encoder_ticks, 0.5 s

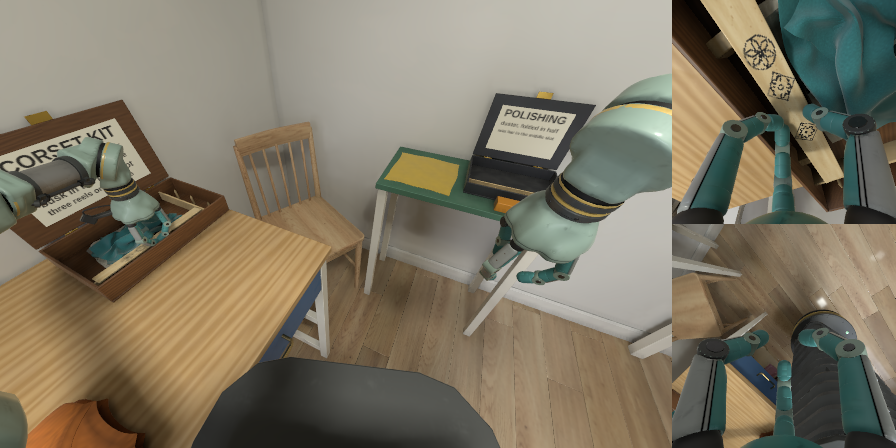R joints 113 55 -91 132 -115 113 40, 389 -234 226, 17 0 -98, -98 0 -17, 40, tips 0 -28 147, 24 14 147, -24 14 147. L joints 94 60 -107 61 -110 94 42, 528 549 55, 0 0 -100, 34 94 0, 16, tips 0 33 147, 7 -5 143, -4 -5 144. Torso joints 311. Base. Camera 108 10 551, 73 8 -68, 11 -99 0
3334,2671,1014,3545,738,3332,2501,40,0,-28,147,24,14,147,-24,14,147,3118,2728,832,2738,795,3122,2524,16,0,33,147,7,-5,143,-4,-5,144,311,0,0,2048

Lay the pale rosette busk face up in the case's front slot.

3334,2671,1014,3545,738,3332,2501,41,0,-29,147,25,14,147,-25,15,147,3117,2728,833,2742,796,3122,2527,16,0,42,147,-1,0,138,5,3,137,311,0,0,2048
